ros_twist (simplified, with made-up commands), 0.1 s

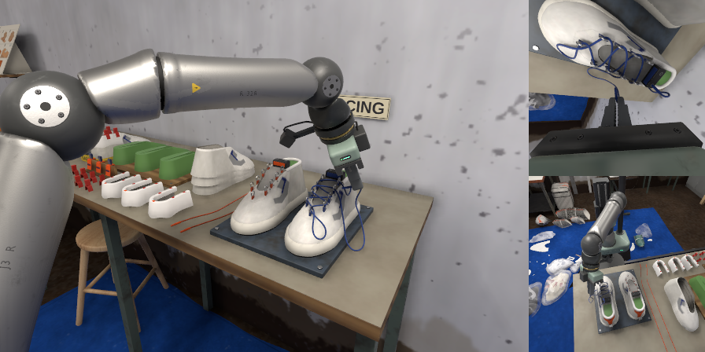R 651 -175 137, 45 -21 -87, 81 51 30, 3. Base. Camera 69 -349 374, 77 52 -36, 56 -83 0

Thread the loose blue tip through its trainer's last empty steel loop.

twist: {linear: {x: -0.005, y: 0.089, z: 0.036}, angular: {x: 0.36, y: -0.04, z: -1.79}}
gripper: {position: 0.000}
cmd_vel: {linear: {x: 0.000, y: 0.000}, angular: {z: 0.00}}
